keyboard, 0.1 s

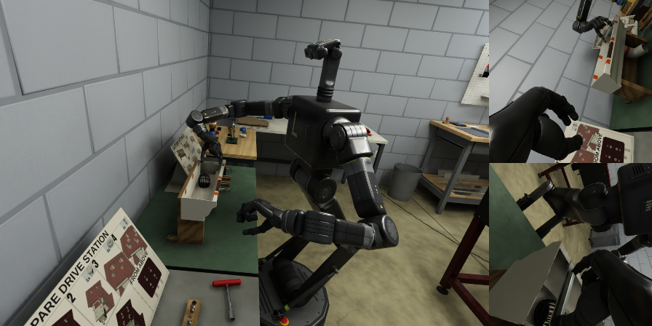R -114 530 1205, -2 85 -53, 100 -1 -6, 48, tips 9 4 125, 13 90 126, 6 45 62, -10 43 56, -22 42 51. L 44 470 632, -70 70 10, 39 50 -78, 22, tips 15 -28 125, 24 -65 126, 6 -65 126, -10 -40 66, -22 -39 59. Base. Camera 772, 4 40 92, 100 -9 0

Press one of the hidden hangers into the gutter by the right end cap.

R> f1 x15 L> x1
